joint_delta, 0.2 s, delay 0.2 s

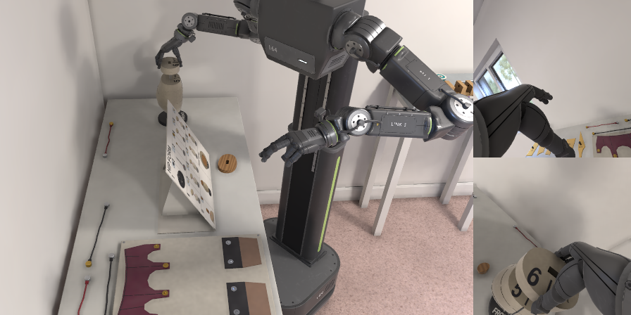R joints -48 18 71 99 70 -60 -26, 100 -622 266, 4 6 -100, 83 -56 0, 77, tips 12 -5 104, 18 85 105, 3 82 106, -11 81 103, -24 81 90. L joints -20 66 11 133 39 -28 41, 470 260 463, 50 -35 -79, -81 14 -57, 81, tips 13 10 103, 20 -89 104, 5 -89 105, -8 -33 56, -18 -33 50. Torso joints 922. Base. Camera 1168 784 1124, -58 -54 -60, -70 71 4

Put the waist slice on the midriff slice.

R509497489484497511486485t499525502i499485503m501488500r500495500l500500500 Lt500500500i500500500m500500500r500500499l500500500 B500500500
